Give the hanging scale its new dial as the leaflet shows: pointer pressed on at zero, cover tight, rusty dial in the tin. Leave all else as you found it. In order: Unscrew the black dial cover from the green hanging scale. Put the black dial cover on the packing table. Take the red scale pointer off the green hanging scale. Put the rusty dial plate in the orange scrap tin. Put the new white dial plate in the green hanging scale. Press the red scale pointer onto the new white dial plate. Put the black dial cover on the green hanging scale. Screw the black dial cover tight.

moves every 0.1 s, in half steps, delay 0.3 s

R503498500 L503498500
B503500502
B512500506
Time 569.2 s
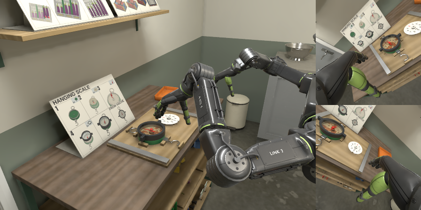C526 R578617529499600500417500555096t515488623i521606624m504606625r487607622l472604602e656595561 L514608446501600500583499445096t515512623i521394624m504394625r487393622l472396602e542598367

B524499512
B535499517
B544499522
B550500525
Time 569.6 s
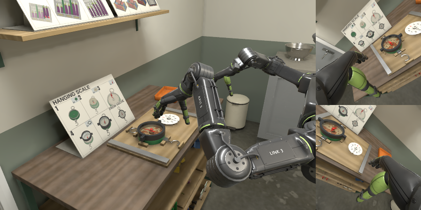C526 R574617530499600500416499554096t515488623i521606624m504606625r487607622l472604602e649595564 L510607445500600500584500446096t515512623i521394624m504394625r487393622l472396602e539598368

B553500526
B552499526
B548499524
B542500521
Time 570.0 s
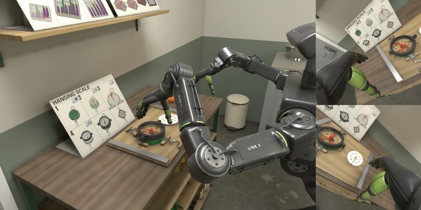C526 R548618536500600500412500548096t515488623i521606624m504606625r487607622l472604602e622596574 L491608447501600500588499452096t515512623i521394624m504394625r487393622l472396602e527598371

B534500517
B523499512
B511499506
hold
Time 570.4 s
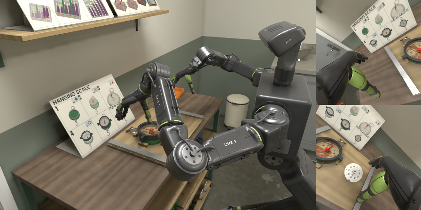C526 R525618539500600500409500542096t515488623i521606624m504606625r487607622l472604602e597595582 L474608447501600500591499458096t515512623i521394624m504394625r487393622l472396602e516598372

hold
hold
hold
hold
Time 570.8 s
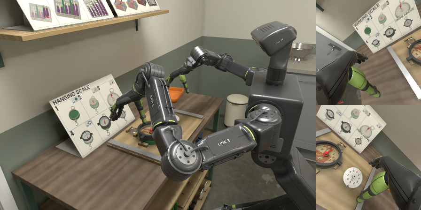C526 R523617539499600500409499541096t515488623i521606624m504606625r487607622l472604602e594595583 L473608446501600500591499459096t515512623i521394624m504394625r487393622l472396602e514598373

hold
hold
hold
hold
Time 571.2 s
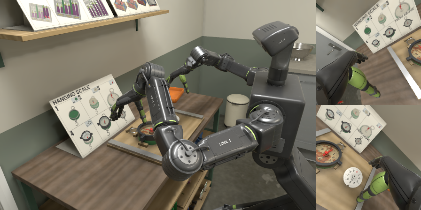C526 R522618539500600500409500541096t515488623i521606624m504606625r487607622l472604602e593595583 L472608446501600500591499459096t515512623i521394624m504394625r487393622l472396602e514598373

L501498501i499500500m500510500r500504501
Li497500500m500534493r500524499l501512505
Li495500500m501554471r501557481l504543504
Li495500500m502547457r502558455l507562480
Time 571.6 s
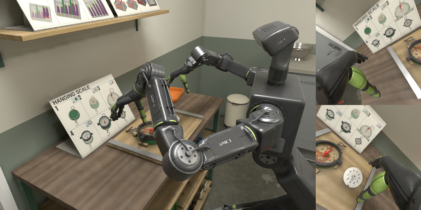C526 R523617539500600500409500541096t515488623i521606624m504606625r487607622l472604602e594595583 L472608446501600500591499459096t515512623i521394624m504396625r488394622l472396602e514598373

Lm502525463r503535451l505548456
Lm501507481r501510469l502520458
Lm500502493l500501477
Lm500500495r500500498l501499495
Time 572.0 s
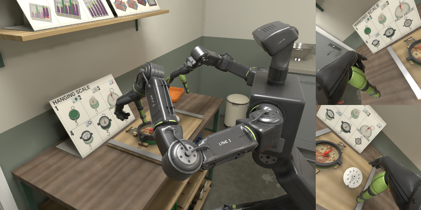C526 R523617539500600500409500541096t515488623i521606624m504606625r487607622l472604602e594595583 L472608446501600500591499459072t515512623i515395624m506455584r490459580l478460583e514598373

Lr500500498l501500498
Ri499500500m500496500 Ll501500498
Ri497500500m500476497r500484501l500495502 Lr500500498l500500498
Ri496500500m501450480r500456492l502471507 Lr500500498l500499499
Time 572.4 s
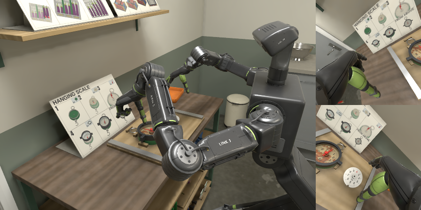C526 R523617539500600500409500541096t515488623i521606624m504606625r487607622l472604602e594595583 L472608446501600500591499459072t515512623i515395624m506456575r490461569l479462562e514598373

Ri495500500m502446456r502439465l506443491
Rm502468458r503455448l507443463 Lr500499499
Rm501489475l504470455
Rl500494469
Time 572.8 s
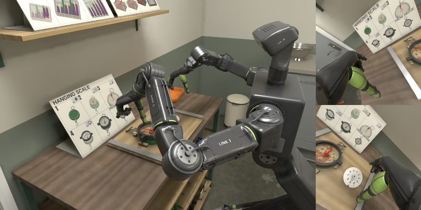C526 R523617539500600500409500541077t515488623i517605624m505554603r488559610l474570608e594595583 L472608446501600500591499459072t515512623i515395624m506456574r490461567l479461559e514598373

Rm500499495l500500491
Rr500500496l501500496
hold
Re500498500 Le493518513
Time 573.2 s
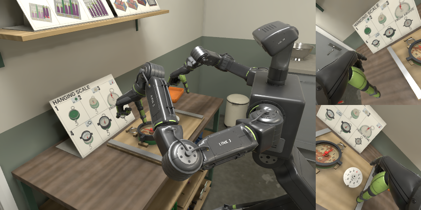C526 R523617539500600500409500541072t515488623i515605624m506544577r490540570l478539562e594595583 L472608446501600500591499459072t515512623i515395624m506456574r490460567l479461560e514598373

Le488534525
Le488540528
Le490532527
Le491534528
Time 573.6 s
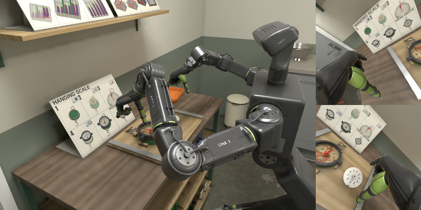C526 R523617539500600500409500541072t515488623i515605624m506544574r490540567l479539560e594595583 L472608446501600500591499459072t515512623i515395624m506456574r490460567l479461560e513602376

hold
hold
hold
hold
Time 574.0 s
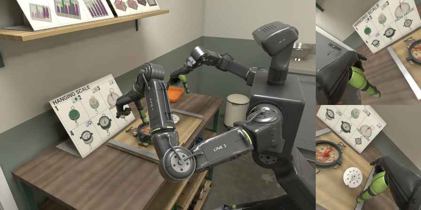C526 R523617539500600500409500541072t515488623i515605624m506544574r490540567l479539560e594595583 L472608447501600500591499459072t515512623i515395624m506456574r490460567l479461560e511608381

hold
R492506494500500503500t500509502i500490502 L500508497503502500500t500491502i500515502
R482518487501502507500t500512502 L496522496507502499500t500488501i500518498e512512478
R465532475504504513500t500513501i500492501 L490544493514504497500t500487500i500514495e522524462
R450544465504504518500t500503500i500495500 L485564490521506496500t500491497i501513483
R440554458504506521500t500502499i500496500 L480578488526508495500t500490492i501511485
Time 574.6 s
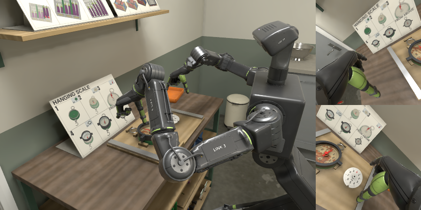C526 R521619538498600500409498541063t515493624i515599625m506544574r490540567l479539560e592596583 L472610446501600501591500458062t515507624i515404625m506456574r490460567l479461560e512610378

R437556458504506524500t500501500 L478582488528510495500t500488484i501510490
R439556459504506524500t500514501i500487501m500500498r500500498l500500498 L479580490527508496500t500490486i500503498
R446550463504506521500t500504500i500496500m500500499r500500499l500500499 L483570491524506496500t501490491i501503500
R461536474504504516500t500512500i501488500m500500498r500501498l500500498 L489550494517504498500t500496501i501506498m500500499r500500499l500500499
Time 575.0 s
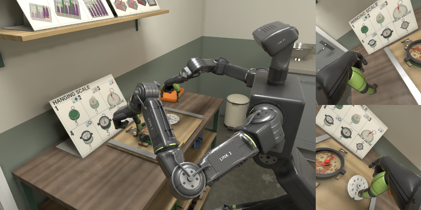C526 R509629531485599503412485544052t515501625i515592626m506544574r490540567l479539560e583603577 L468625445505598517589503454037t516491619i516423608m506456574r490460567l479461560e521619367

R476522484503502511500t500495499i500506499m500500501r500500501l500500501 L494528497510504499500t500499499i500502500m500501500l501500500
R492510494 L499512499504502499500t500497497i500503499m500500499
Lt501489495i501507498m500500497r500500497l500500498
Lt500499499i500499500m500500501r500500501l500500501
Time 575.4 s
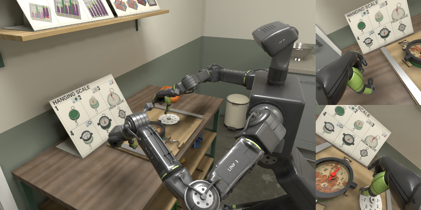C526 R497639524472596507416472547036t515511625i515581626m506544573r490540565l479539558e576609571 L464638444509594532587508451023t516481609i517429607m506456574r490460566l479461559e527625362

Lt500502501i499496502m500500502r500500501l500500501
Rt500499500 Lm500500502
hold
R503496500 L504496502i500499500
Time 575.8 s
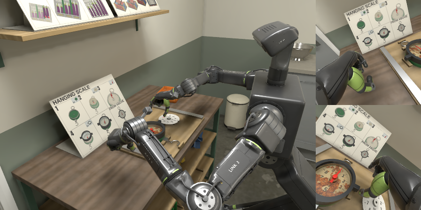C526 R496640524471595507417471547047t515504624i515590625m506544574r490540566l479539560e576610571 L464639444510594533587508451017t516476606i517431606m506457573r490460566l479461559e527625362

R504496502 L506494503
R504496502
hold
hold
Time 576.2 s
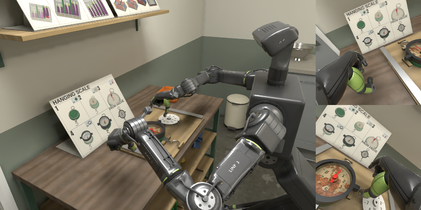C526 R496640523471595507417471547049t515503624i515590625m506544574r490540566l479539560e576609571 L465639444510594533587508451022t516479607i517428608m506457574r490460566l479461560e527625362

R500512500
R499528501
R496542501
R493548504
R486540508
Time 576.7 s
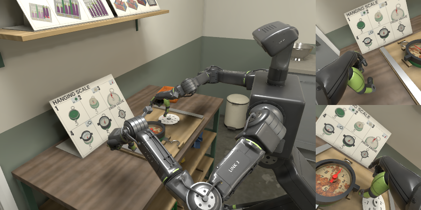C526 R496642523471595507417471547049t515503624i515590625m506544574r490540566l479539560e576611571 L465639444510594533587508451022t516479607i517427608m506457574r490460566l479461560e527625362

R477522516
R470510521
R466502522
R458498523t500506501
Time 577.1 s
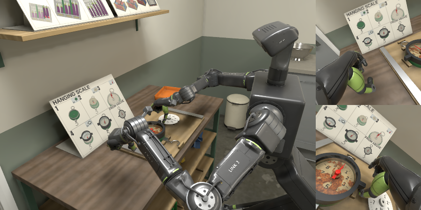C526 R493651525471595507417471547049t515503624i515590625m506544574r490540566l479539560e576615570 L465639444510594533587508451022t516479607i517427608m506457574r490460566l479461560e527625362

R451500522t500510501
R442500514t501513501
R433500506t502515501
R425500488t503513501
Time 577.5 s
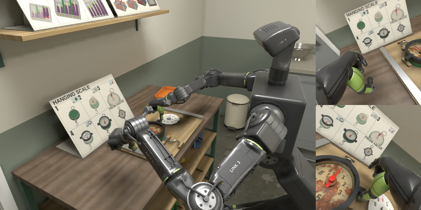C526 R486651528472596506416472547058t514494623i515590625m506544574r490540566l479539560e574614568 L465639444510594533587508451022t516479607i517427608m506457574r490460566l479461560e527625362

R426496472t502508500e452506438
R433494450e448494428
R445494437t502503500e448476425
R459494426t502501500e455470427
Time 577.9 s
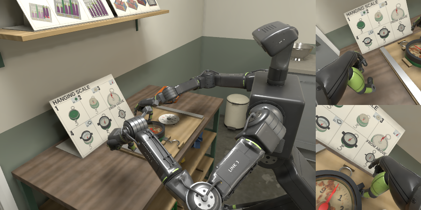C526 R470652528472596507416472547045t515506624i515590625m506544574r490540566l479539560e565614558 L464639444510594533587508451022t516479607i517427608m506457574r490460566l479461560e527625362

R476496417t502500501e463476430
R498494414t502499501e472484439
R516496415t502497500e480494450
R537496420t502496500e488506464
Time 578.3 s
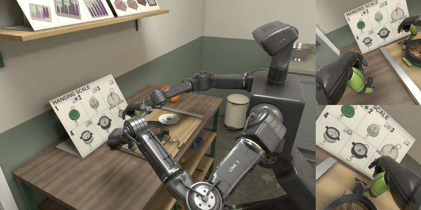C526 R459652513471596507416472547043t515509624i515590625m506544574r490540566l479539560e555608542 L465639444510594533587508451022t516479607i517427608m506457574r490460566l479461560e527625362

R554496429t502495500e493506479
R569496445t502495500
R579500461
R587498481t500496499e507482524
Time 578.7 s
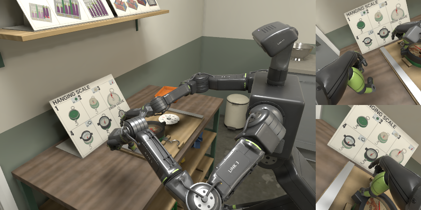C526 R463651495471595507417471547044t516507625i515590625m506544574r490540566l479539560e552608535 L465639444510594533587508451022t516479607i517427608m506457574r490460566l479461560e527625362

R591498499t500495499e509476533 L503496503t500499500i500501500
R587496522t499496499 L508500511500498500500
R583498540 L514502526500496500500
R569498558497498500500t498497500 L522506546499492499500
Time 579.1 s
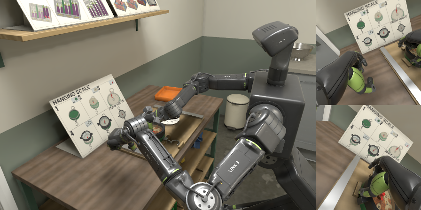C526 R480651487470595507417470547047t517505625i515590625m506544574r490540566l479539560e554605541 L465639444510594533587508451022t516479607i517427608m506457574r490460566l479461560e527625362

R556498571494496503500 L531510564499488496500
R538498580491490503500t497498500 L538514577499486496500
R521498585489486505500t498505500i500494500 L539514584499484496500
R502500586487486507500 L541514586497484494500
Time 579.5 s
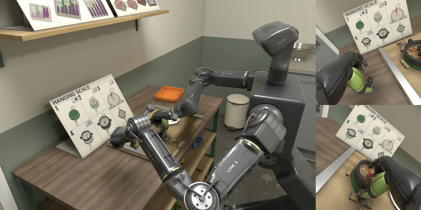C526 R496651497469595505417471547050t517502624i515590625m506544574r490540566l479539560e562604556 L468641451510594533589507455021t516478607i517428608m506457574r490460566l479461560e524628367

R484502585486486505500t498502500i500495500 L539514584497484494500
R464500576486486505500t499508500i501493500m500500499r500500499l500500499 L536514579499486496500
R453500564489486505500t499518500i501484499m500500497r500500497l501500497 L534512570497488497500
R458500546491490505500t500527498i502477497 L526508550499490499500
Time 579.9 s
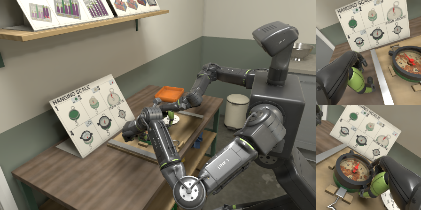C526 R499651514465594494414471541045t517505624i515585625m506544574r490540566l479539560e579605574 L476644469510594533594503465021t516478607i517428608m506457574r490460566l479461560e519633381

R468498528493494504500t498500500i499506500m500500502r500500501l500500501 L516504531500494500500
R484496510t499490500m500500502 L510500513
R494496500499498501500m500500502 L504498502
R499496499
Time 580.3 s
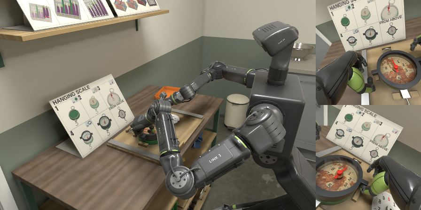C526 R490651526463591483411471536016t516524624i517566624m506544571r490540564l479539557e585605578 L482647483509594533596500474021t516478607i517428608m506457574r490460566l479461560e516636393

hold
hold
hold
L501500499
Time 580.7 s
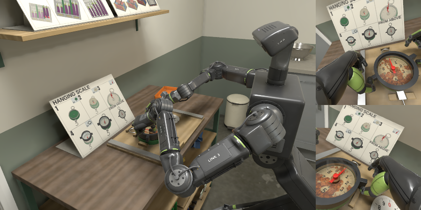C526 R489651527463591481411471535038t515510624i515583625m506543574r490540566l479539559e585605578 L483647484508594533597501474021t516478607i517428608m506457574r490460566l479461560e516637393

R503498497 L500500497
hold
R501498499
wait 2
R501500499497496494500t500513500i500488500 L508510500500494500500
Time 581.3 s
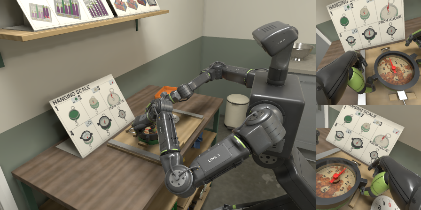C526 R489651527463591481411471535038t515510624i515583625m506543574r490540566l479539559e585605578 L483647483508594533597500474021t516478607i517428608m506457574r490460566l479461560e516637393

R503502497495492489500 L516524502500488500500t501496500i501505500
R504502499495488483500t500512500i500488500 L516538502500488500500
R504504499493484479500t500502500i500497500 L513546502500490500500t501496500e513518496
R504504496491484479500t501512497i502487497m500500498r500501498l500500499 L508542500t500498499i500503499m500500499r500500499
R504504496491484479500t500503500i500497500m500500501r500501500l501500500 L504532499t500499500i499500500m500500499r500499500
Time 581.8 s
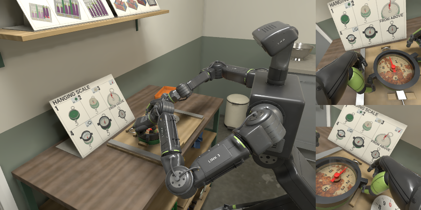C526 R489652526469593478408477532022t515521624i515572625m506543574r490540566l479539559e585602578 L484651483507594533598500479017t517476607i517431608m506457574r490460566l479461560e518640393

R504502496491486481500t501509498i501490498m500500499r500500499l500500499 L501516499t500499499i500503499r500500499l500500499
R503500497492490486500t500497501i499503501m500500501r500500501l500500501 Lt500500501i500499500m500500501r500500501l500501500
R504498499497494491500t500506499i500494499m500500499r500500499l500500499 Lt500501500r500500501
R503498500t499496501i499505501m500500501r500500501l500500501 L503498500t500501500r500500501
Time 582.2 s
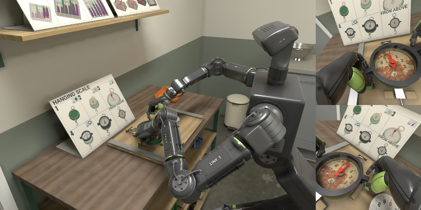C526 R490654525488594469402495521010t515529624i516565625m506543574r490541565l479539559e583598577 L486660484506594533598500482013t517473606i517434608m506457573r490460566l479461560e520642392

hold
Rt500502501i500499501 Lt500495500i500505500r500500499l500499500
Rt500504501i500498501
Rt500505500i500496500 Li500505500
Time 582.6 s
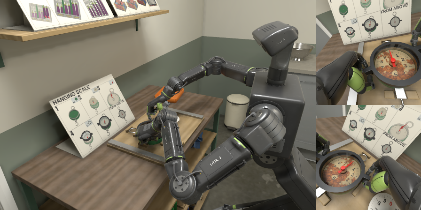C526 R491654525494594466402500518008t515530624i515564625m506543574r490540565l478539559e582597577 L485660483506594533598500482014t517474606i517433608m506457574r490460567l478462560e520642392

Rt500505500i500495500 Li500505500
Rt500505500i501495500 Lt500499500i500505500
Rt500499500i501495500 Lt500498500i500503500
Rt501507498i501493498 Lt500497500i500499500
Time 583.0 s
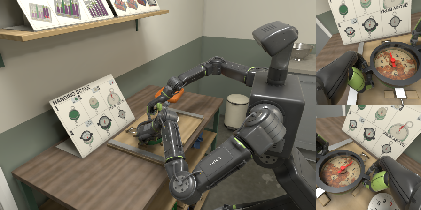C526 R491654525494594466402500518005t515532625i515562625m506543574r490540566l478539560e582597577 L485660483506594533598500482006t517469606i518438608m506457574r490460566l478461560e520642392

Rt502520492i503481492m500500497r500500497l501501498 Lt500496500
Rt503532485i505472485 Lt501498499i501505498
Rt504533484i506470484m500500497r500500497l501500497 Lt501491495i502512494m500500497r500500498l501500498
Ri506469484m500500497r500500497l500500498 Lt502485491i503517490r500500497
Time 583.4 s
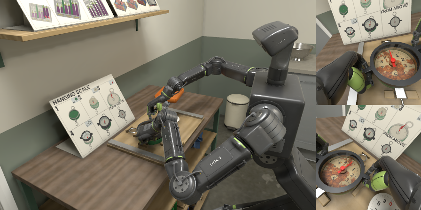C526 R491654525494594466402500518001t515534624i516558625m506543573r490540565l479539559e582597577 L485660483506594533598500482003t517466607i518439608m506457574r490460566l478461560e520642392

Rm500500497l500500498 Lt502487493i503513493m500500497r500500497l501500497
Rm500500497r500500497l500500498 Lt501492496i502509496m500500497r500500497
Rm500500497l501501498 Lt500492495i499510495m500500497r500500497l501500498
Rm500500497r499500497l500501498 Lt500489494i498512493m500500497r500500497l500500498
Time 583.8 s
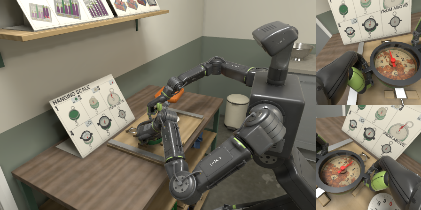C526 R491654525494594467402500518000t515536624i516558625m506544569r491540561l479540556e582597577 L485660483506594533598500483002t519466606i521441608m506457571r490460563l479461557e520642392

Lt501487493i500513492m500500497r500500497l500500498
Rm500500497r500501498l500500498 Lt501491495i500509495m500500497l500500498
Li499509494m500500497r500499497l500499498
R503498500m500501498r500501498l500501498 Lt501489494i499511493m500500497l500499498
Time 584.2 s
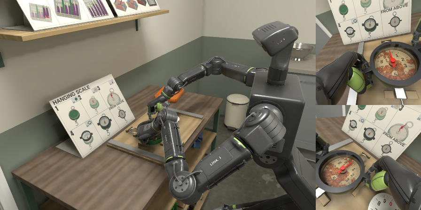C526 R491654525494594466402500518000t515536624i516558625m506544566r490540558l479541553e582597577 L485660483506594533599500483002t518466606i522442608m506457567r490460560l479461554e520642392

L501498501t502490495i501510494m500499498l500499498
R504500502 L504496504t502492496i500508495m500499498r499499499
Rr500502499 Lt502490495i500510494m500499499l500499499
Lt503489494i502512493r500498499
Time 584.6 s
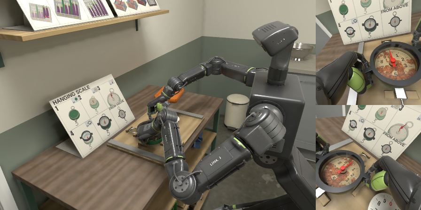C526 R491654525494594467402500518000t515536624i516558625m507545563r490541556l478541551e583597577 L485660483506594533598500483002t518466606i521442608m506456564r490459557l478459552e520642392

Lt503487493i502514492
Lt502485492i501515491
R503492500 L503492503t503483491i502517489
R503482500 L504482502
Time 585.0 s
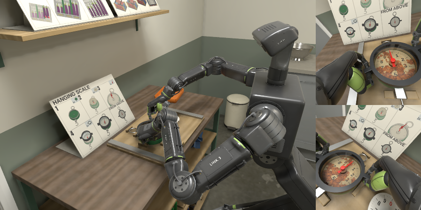C526 R491654525494594467402500518000t515536624i516558625m507545563r490543555l478542551e583598577 L485660484506594533598500483003t518466606i520441608m506455563r490457556l478458551e520642392

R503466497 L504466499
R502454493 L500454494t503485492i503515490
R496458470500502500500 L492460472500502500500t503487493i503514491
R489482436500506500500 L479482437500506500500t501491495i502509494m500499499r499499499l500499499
